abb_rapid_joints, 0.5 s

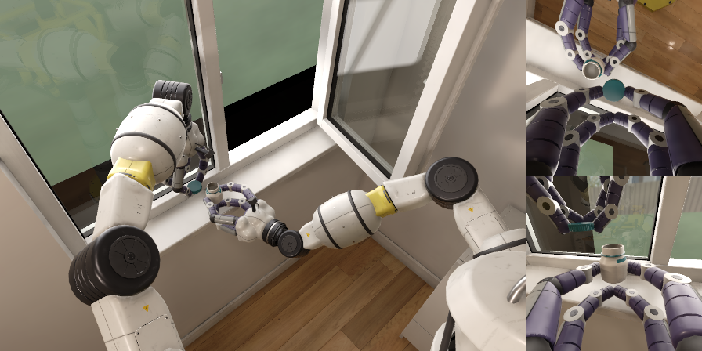R joints 107 4 -126 95 -5 -50 -140, 896 212 57, 82 56 -12, 56 -83 0, 47, tips 29 -37 234, 29 36 233, -29 9 234, -29 -10 234. L joints 124 14 -131 50 -50 89 160, 909 305 178, 6 5 -100, -72 69 0, 39, tips 30 31 235, 29 -33 235, -29 -10 227, -29 10 227. Torso joints 557. Camera 75 298 1038, 66 -21 -72, -31 -95 0
T_ROB_R: MoveAbsJ [107.3,3.5,-125.9,94.5,-4.9,-50.4,-140.0], vmax, fine, tool0;
T_ROB_R: g_MoveTo 47.2;
T_ROB_R: Set_thumb [28.7,-37.1,234.0];
T_ROB_R: Set_index [29.5,35.7,233.4];
T_ROB_R: Set_middle [-29.5,8.5,234.1];
T_ROB_R: Set_ring [-29.5,-10.2,234.0];
T_ROB_L: MoveAbsJ [124.0,14.2,-130.9,50.1,-49.9,88.9,160.0], vmax, fine, tool0;
T_ROB_L: g_MoveTo 39.1;
T_ROB_L: Set_thumb [29.6,31.4,234.8];
T_ROB_L: Set_index [29.5,-33.3,234.5];
T_ROB_L: Set_middle [-29.5,-10.2,226.9];
T_ROB_L: Set_ring [-29.5,10.2,226.9];
Set_torso [556.6];

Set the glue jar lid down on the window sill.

T_ROB_R: MoveAbsJ [107.3,3.5,-125.9,94.5,-4.8,-50.5,-140.0], vmax, fine, tool0;
T_ROB_R: g_MoveTo 32.4;
T_ROB_R: Set_thumb [29.0,-14.9,226.9];
T_ROB_R: Set_index [31.5,2.7,221.4];
T_ROB_R: Set_middle [-29.5,-26.3,215.0];
T_ROB_R: Set_ring [-29.5,23.7,216.1];
T_ROB_L: MoveAbsJ [125.1,25.4,-128.8,67.6,-61.1,79.9,151.8], vmax, fine, tool0;
T_ROB_L: g_MoveTo 24.0;
T_ROB_L: Set_thumb [29.5,5.1,224.5];
T_ROB_L: Set_index [27.5,5.2,219.3];
T_ROB_L: Set_middle [-29.5,1.4,220.8];
T_ROB_L: Set_ring [-29.5,-1.4,220.8];
